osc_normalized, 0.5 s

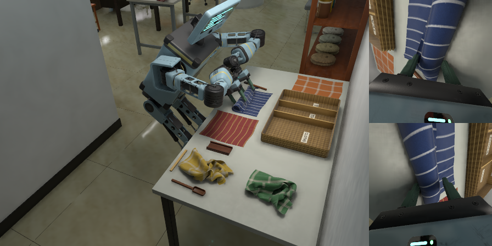R 437 -66 833, 58 -1 -82, 82 0 58, 58. L 440 78 833, 58 0 -81, -81 1 -58, 59. Base. Camera 907 -1525 1825, -41 69 -60, 88 47 -7

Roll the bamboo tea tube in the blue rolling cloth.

[-0.005, 0.001, -0.003, 0.000, 0.000, 0.003, 0.13, -0.004, 0.001, -0.004, -0.001, -0.006, 0.002, 0.10, 0.000, 0.000, 0.000]
